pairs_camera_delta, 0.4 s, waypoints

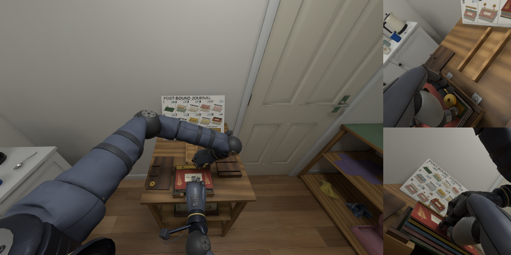R -3 254 569, -2 8 100, -2 -100 8, 0, tips 12 49 121, 21 51 126, 4 53 126, -13 51 122, -28 53 109. L 56 188 638, 0 78 63, 94 22 -26, 27, tips 15 -25 124, 24 -67 125, 6 -68 125, -10 -40 66, -21 -39 59. Base. Camera 632, 0 -78 -63

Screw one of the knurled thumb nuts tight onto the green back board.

R: position x=+0 y=+2 z=+2 rotation rx=-0.3 ry=+0.1 rz=+0.0 thumb thumb_x=+3 thumb_y=+0 thumb_z=+1 index index_x=-1 index_y=-5 index_z=-2 middle middle_x=+0 middle_y=-5 middle_z=-2 ring ring_x=+0 ring_y=+0 ring_z=+0 little little_x=+0 little_y=+0 little_z=+0 | L: position x=+0 y=-2 z=+0 rotation rx=-0.1 ry=+5.7 rz=+4.6 grip=-11 thumb thumb_x=+0 thumb_y=-4 thumb_z=+0 index index_x=+0 index_y=+8 index_z=+0 middle middle_x=+0 middle_y=+6 middle_z=+0 ring ring_x=+0 ring_y=+0 ring_z=-1 little little_x=+0 little_y=+0 little_z=+0 | base forward=+0 left=+0 turn_left=+0.0
